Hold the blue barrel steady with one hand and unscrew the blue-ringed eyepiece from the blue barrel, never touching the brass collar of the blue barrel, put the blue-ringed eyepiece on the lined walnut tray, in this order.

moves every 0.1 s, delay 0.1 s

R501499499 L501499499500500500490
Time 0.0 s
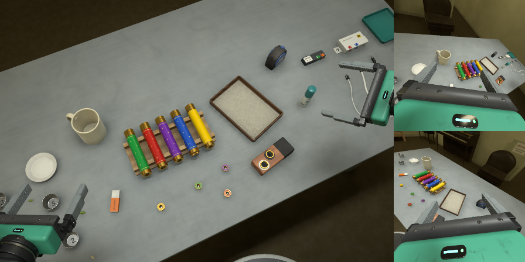C565 R577670354424543549535464587110e677717306 L430664294512545588598482495110e425716195

L504501501499499500500
L509505505498498501484
L518510511495497501500
L528517518492495501490
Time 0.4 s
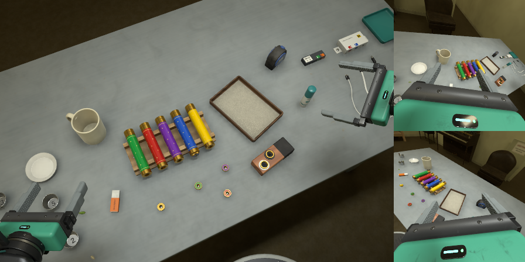C565 R577670354424543549535464587110e677717306 L433666296510548587598483498090e425716194

L534521522491493502500
L536522523491493502489e486480520
L536522523492493502500e490485533
L537522524492493501490e495492544
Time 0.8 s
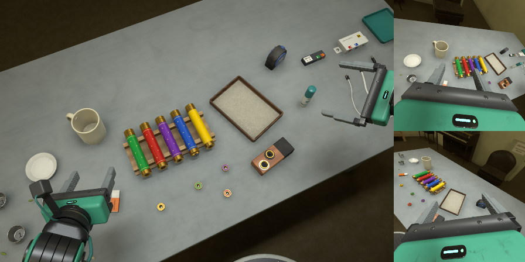C565 R578670354424543549535464587110e677717306 L447676306501559581598486510069e419707199

L537522524492494501500e503500554
L537521524492494501490e511507559
L537521524493494501500e518511559
L538521524493494501490e516503554
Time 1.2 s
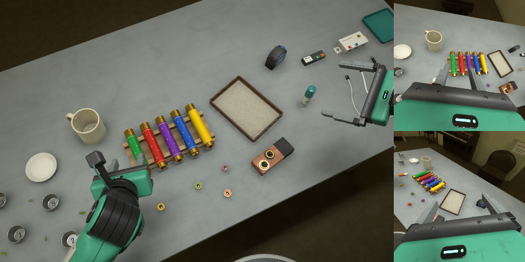C565 R577670354424543549535464587110e677717306 L463686317492568572597489521049e420707221

L537522524493494501500e509489547
R500499499 L536522524494494501500e506480543
L534524524494494501500e506479540
L533526525494495500500e509479539
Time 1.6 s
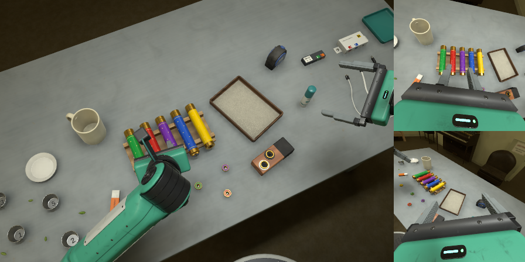C565 R578670354424543549535464587110e677717306 L479696328484575564595494531039e425704242

L530528526494495500500e511478537
L527530526495494500500e512478535
L520532525495495500500e514487528
L511535523495495500500e516504519
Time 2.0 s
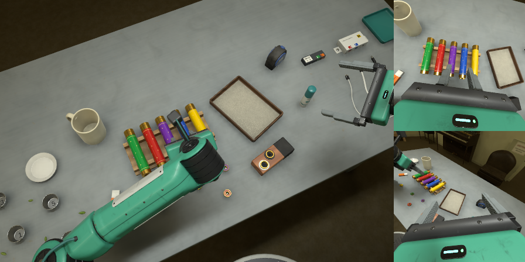C565 R578670354424543549535464587110e677717306 L491709340477580556592498540039e429694259

L504530518497497500500e514510511
L500522512499499500500e506508503
L498511505
L498504500500500499500
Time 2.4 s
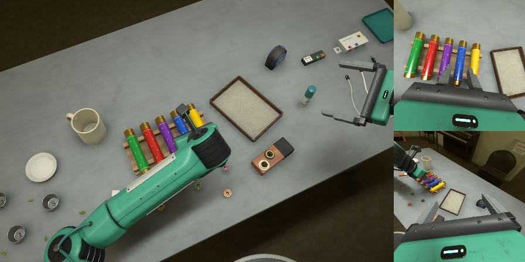C565 R578670354424543549535464587110e677717306 L493720348474582552590501544039e434696265

L499500499
hold
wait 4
L500498498
hold
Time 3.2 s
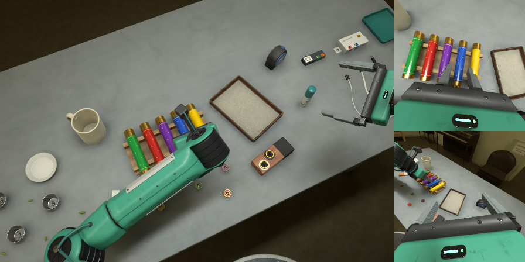C565 R578670354424543549535464587110e677717306 L493721348475582552590500543039e434696264

hold
L499500499
L499505502
L499511506
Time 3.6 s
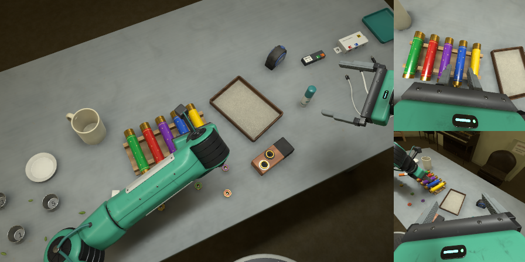C565 R578670354424543549535464587110e677717306 L492721348475582552590500544039e434696264

L498517511
L496521514
L495520512
L495516509
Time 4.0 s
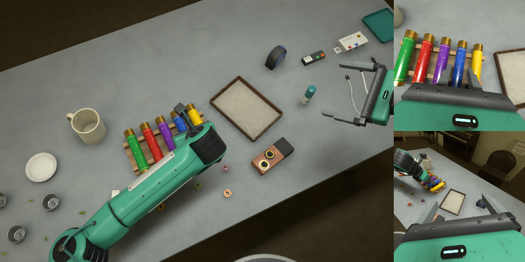C565 R578670354424543549535464587110e677717306 L491729353475582551590500544039e436699264

R500499498 L496512508
L497511507
L498508504
L498505502
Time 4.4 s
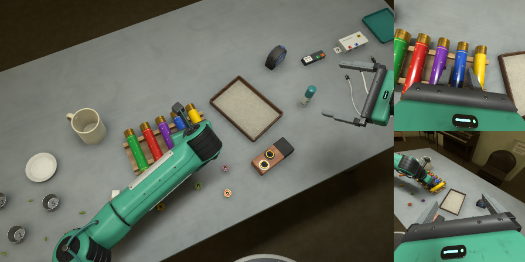C565 R578670354424543549535464587110e677717306 L490735357475582551590500544039e437701264

hold
hold
L500499499500500500461
hold
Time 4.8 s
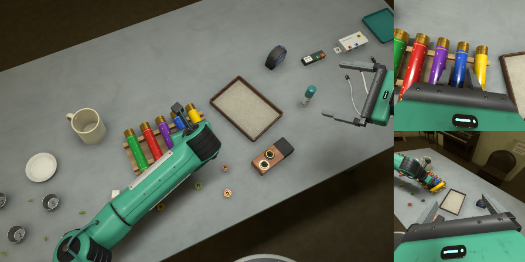C565 R578670354424543549535464587110e677717306 L489736357475582552590500543038e437701264

hold
hold
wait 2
R494499500495503503490 L500496499
R487499501488507506480 L500491499
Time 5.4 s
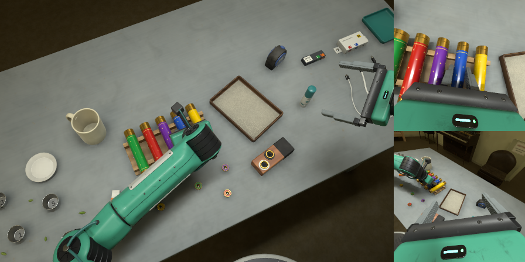C565 R578670354424543549536465587110e677717306 L489736357475582552590500543029e437701264

R478499503478512509500 L500482499
R470499504471517513490 L500475499500500499500
R465499504467521516500 L501470500500496491500
R465499504465523516490e439507520 L502469502500491483500
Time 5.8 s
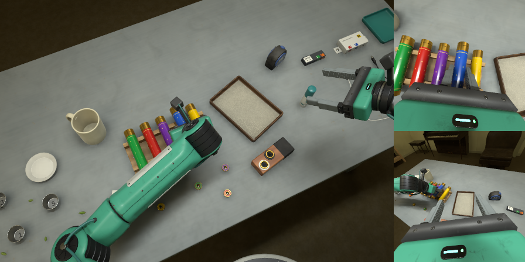C565 R567670356426547548556504583080e663719314 L490728357476583551590498544029e437699265

R465498504465524516500e436506517 L503469505499488479500
R465499505466525516490 L504471508497488478500
R465499505466525516500e453495512 L505473512496487478500
R466498505467526516490e472485515 L505475516496486478500
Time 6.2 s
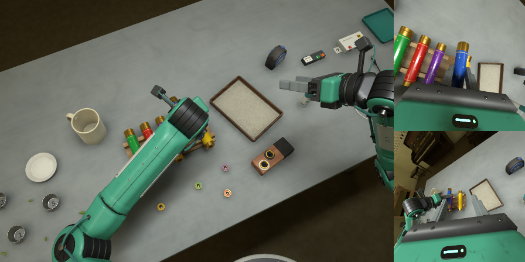C565 R552670359431555547572555542060e637721321 L491715360495589546576473560029e437698267

R467499505468527516500e481480516 L506477519495486479500
R467500505468528516490e483479515 L506480522494487480500
R467500505468529516500e482479514 L506483524493487480500
R467500506469529516500e482479513 L506485524492486480500
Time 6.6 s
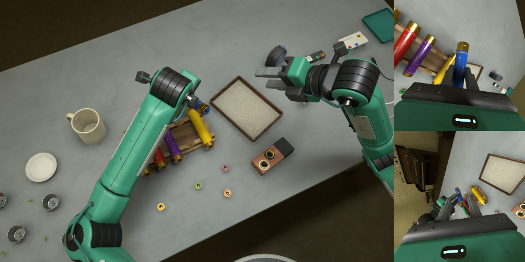C565 R536670362435561545560578480040e626714327 L493706370515591539550459576029e443696274

R468502506470529516500e480482510 L505486524491487481500
R469503506470530515500e470490504 L505487522491488483500
R469506507470532515500e459500496 L504491516493491488500
R469508507471532515500e454506489 L502494510496494493500
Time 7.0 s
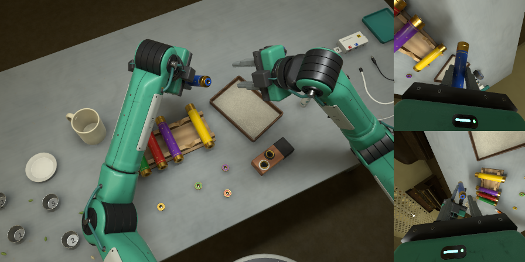C565 R522672365440568543520565427040e616706332 L495702380533589531523461589029e452693282

R473512508473531514500 L501496504498497496500
R478514509476529513500
R486513507483522509500
R493508504490514506500
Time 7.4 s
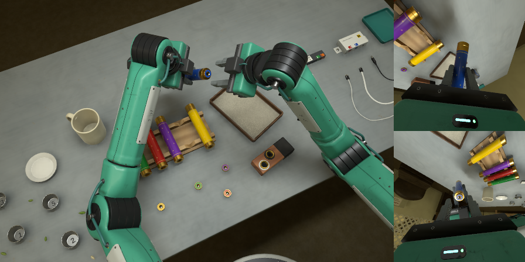C565 R511677369445572541473531409040e598709326 L496701382537588530518462591029e454692284

R498504501495507503500
hold
hold
hold
hold
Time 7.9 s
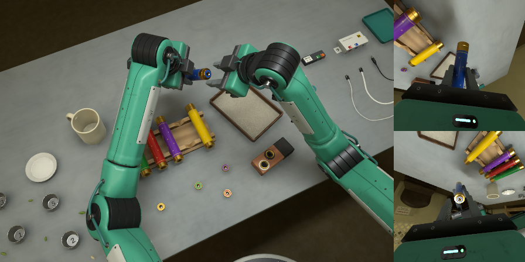C565 R510679370446573541463524410040e594711324 L496701382536588530518462591029e454692284

hold
hold
R502498499
L502498500
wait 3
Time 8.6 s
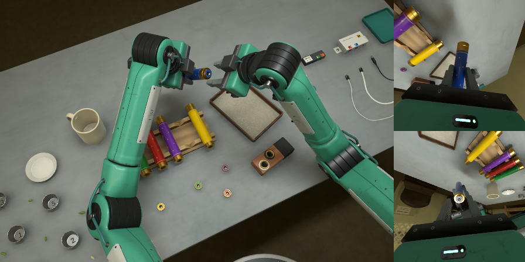C565 R510679370446573541464524410040e594711324 L496701382536588530518462591029e455692284

R500499499500500500474
R499499499
R497499500
R497501501
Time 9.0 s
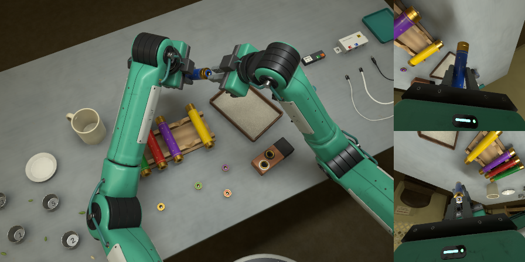C565 R509679370446573541464524410014e594711324 L496701382536588530518462591029e455692284

R497502502
R498503502
R498503501
R498504501
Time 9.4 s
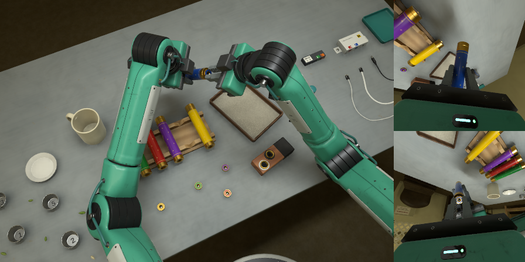C565 R508680371446573541464524410014e593710324 L496701382536588530518462591029e454692284

R498503501
R501499499
hold
hold
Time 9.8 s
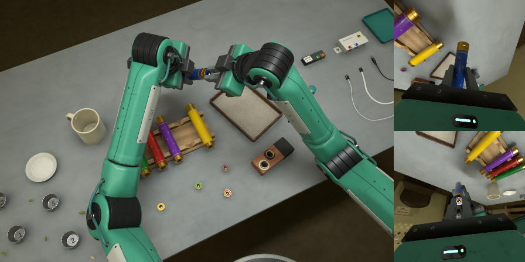C565 R507681372446573541464524410014e593711323 L496701382536588530518462591029e455692284

hold
hold
hold
R501499499500500500522
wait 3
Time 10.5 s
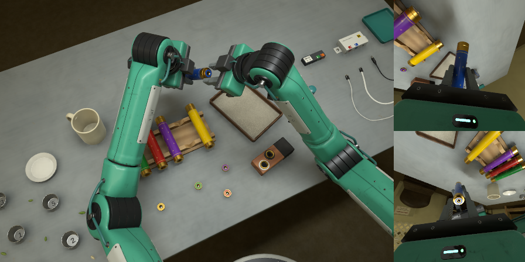C565 R507681372446573541464524410036e593711323 L496701382536588530518462591029e455692285

hold
R500499499
R499500500
hold
hold
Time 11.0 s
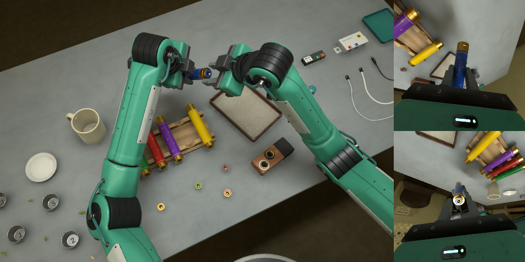C565 R507681372446573541464524410036e593711323 L496701382536588530518462591029e454692284

R501500499
hold
R501499499
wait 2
R501498500500500501494
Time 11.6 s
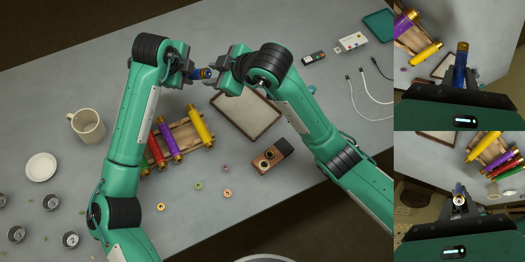C565 R507681372446573541464524410036e593711323 L496701382536588530518462591029e454692284

R501498501500500501464
R501499500500500500500
hold
hold
R501499499502498499500
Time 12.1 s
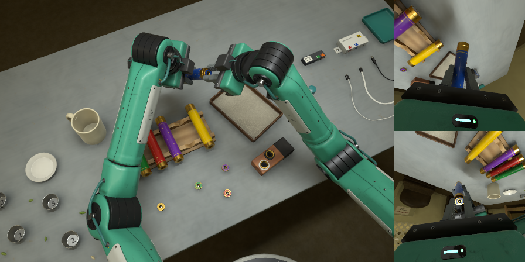C565 R507681372446573541463524410020e593711323 L496701382536588530518462591029e454692284

R501499499508490494500
R501499500515480488500
R501498500522470483500
R501498499527462480500
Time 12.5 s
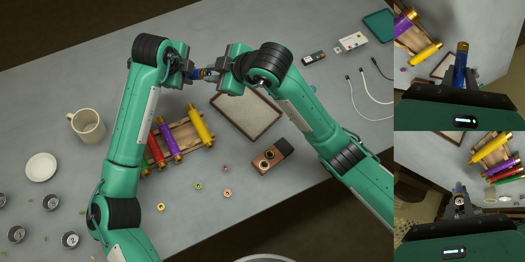C565 R507681372446573541480537409020e596709326 L496701382536588530518462591029e454692284

R501498499530459478500
R501498499530459478500
R501498499530459478500
R501498499530460478500
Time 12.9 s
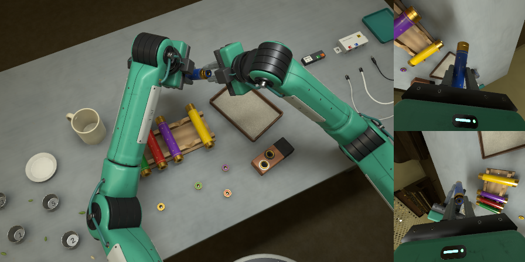C565 R507681372446573541545567440020e607699334 L496701382536588530518462591029e454692284

R501498499530459478500
R501498499530459478500
R501498499530459478500
R501498499530459479500
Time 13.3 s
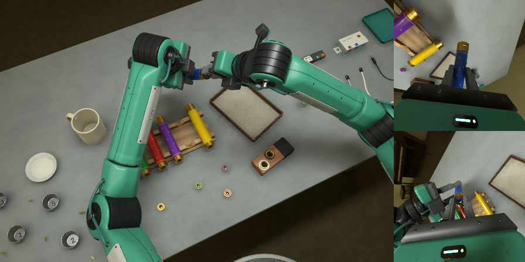C565 R507681372446574541583554511020e616689339 L496701382536588530518462591029e454692284

R501498499530459478500
R501498498529459478500
R501497498529459478500
R501498499530459478500
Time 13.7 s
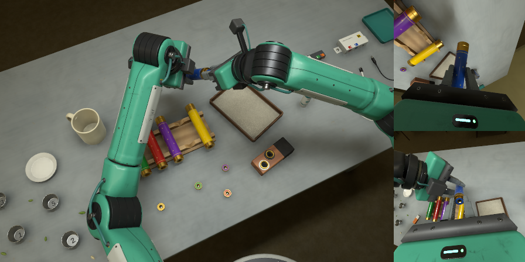C565 R507681372446573542567507574020e621678342 L496701382536589530518462591029e455692285

R502498499530459478500
R502498499530459478500
R502497499530459477500
R501497499530460477500
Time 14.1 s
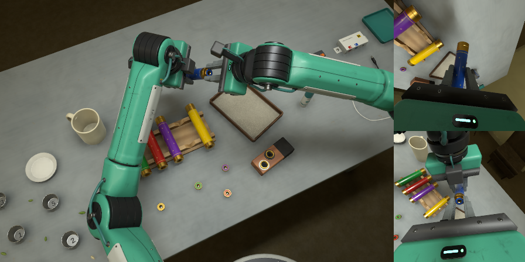C565 R507681372445573542507454589020e626669344 L496701382536589529518463591029e455691285

R501497499530460477500
R501498500530459477500
R502497500530459477500
R502497500530460477500
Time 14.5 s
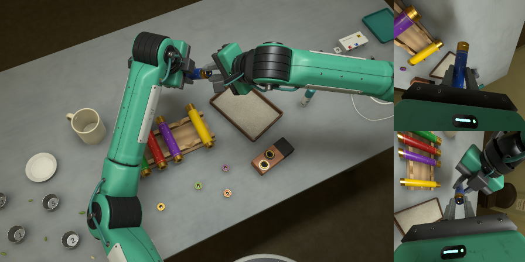C565 R507681372446573541442432545020e628660344 L496700382536588529517463591029e455691285

R501497500530460478500
R501497500530459478500 L499500498
R501497500530460478500
R501496500531460478500
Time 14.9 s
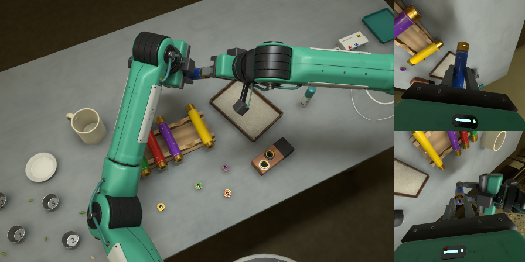C565 R507681372446574540416454471020e629652344 L496700382536589529517463591029e455691285

R500496499531459478500
R500496499530460478500
R500496499526466482500
R500496499520474486500
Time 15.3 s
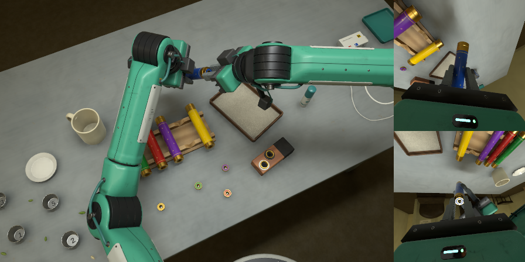C565 R507681372446574541444506417020e630645343 L496700382536588529517463591029e455691285

R501497499511486493500
R501497499503495498500
hold
hold
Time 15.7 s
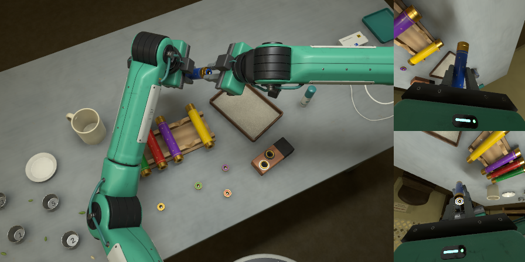C565 R507681372446573541468528409020e630642343 L496700382537588529517463591029e455691285

R500499499500500500500
hold
R501499499
hold
R501498499500500500520
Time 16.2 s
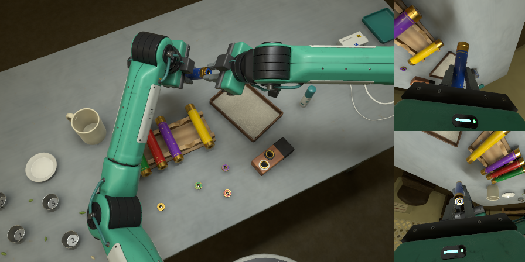C565 R507681372446573541468528409020e630642343 L496700382537588529517463591029e455691285

hold
hold
hold
hold
R501499499494508505500
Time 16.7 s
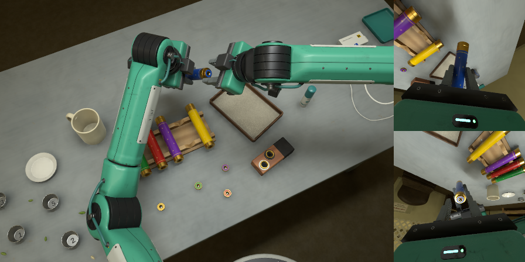C565 R507681372446573541468528409040e630642343 L496701382536588530518462591029e454692284

R500498499487519511500
R500499499479529516500
R500500498473536521500
R501499499471539522500
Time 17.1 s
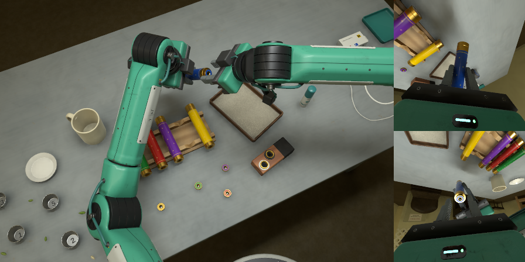C565 R507681372446573541443505418040e630645343 L496701382536588530518462591029e454692284

R501499499471540522500
R500499499470541523500
R500500498470541523500
R500500499470541523500
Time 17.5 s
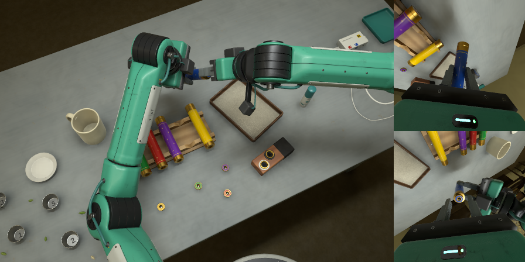C565 R507681372446573541416453472040e629652344 L496701382536588530518462591029e454692284

R500499499471541523500
R501499499471540523500
R501499498470541523500
R501500499470541523500
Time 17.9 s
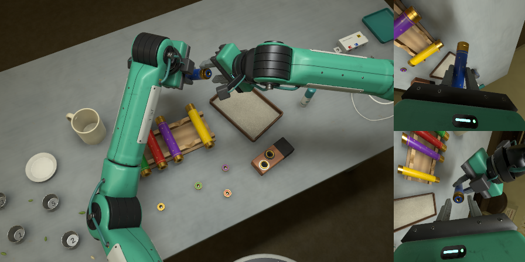C565 R507681372446573541443432546040e628661344 L496701382536588530518462591029e454692284

R500500499470541523500
R500499499471540522500
R500499499471541522500
R500499499471541523500
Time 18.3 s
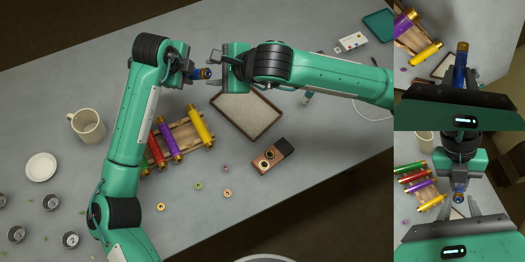C565 R507681372446573541507455589040e625670344 L496701382536588530518462591029e454692284

R500500499470541523500
R500500499470541523500
R500500499471540522500
R501499499471541522500
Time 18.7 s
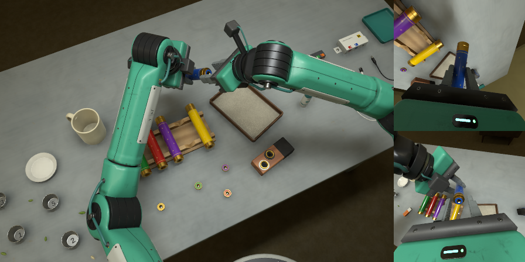C565 R507681372446573541567508574040e621679342 L496701382536588530518462591029e454692284

R501499498470541523500
R500499499470541523500
R500500499471540522500
R500500499471541522500
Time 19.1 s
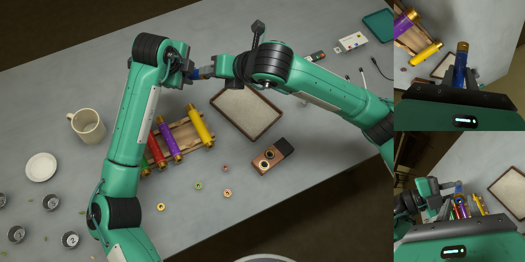C565 R507681372445573541582556510040e616690339 L496701382536588530518462591029e454692284

R500500499470541522500
R500499498470541522500
R501500498471541522500
R501500499471541522500
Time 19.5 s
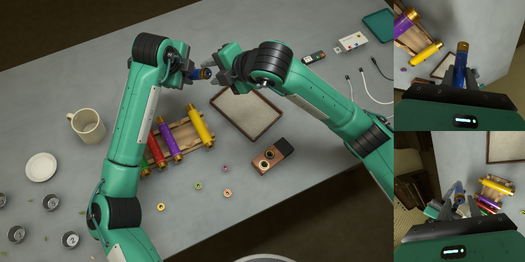C565 R507681372446573541544566439040e607700334 L496701382536588530518462591029e454692284

R500499499471540522500
R500499499475535519500
R500500499480528515500
R501499499488517509500
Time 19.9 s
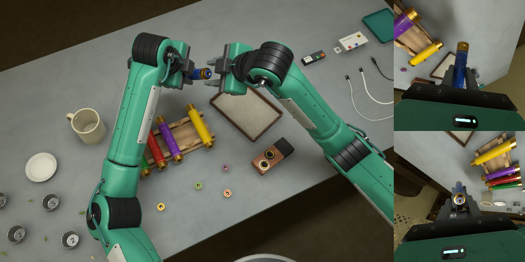C565 R507681372446573541480536409040e597708327 L496701382536588530518462591029e454692284

R501499499495507504500
R501499499
hold
R501499499501499500460
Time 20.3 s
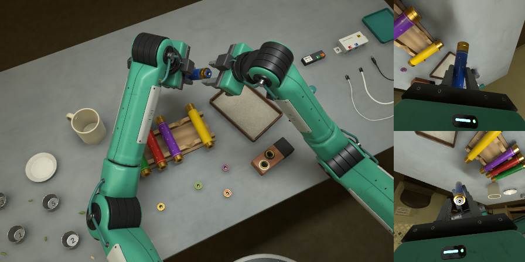C565 R507681372446573541463523410040e594710324 L496701382536588530518462591029e454692284

hold
R501499499500500500500
hold
R501499499501500499500
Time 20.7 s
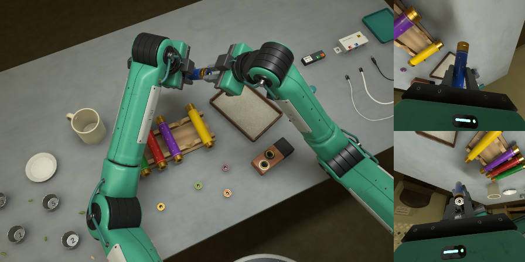C565 R507681372446573541463523410020e594710324 L496701382536588530518462591029e454692284

R501498499506492495500
R501498499514481490500
R501498500521471485500
R501498499527464480500
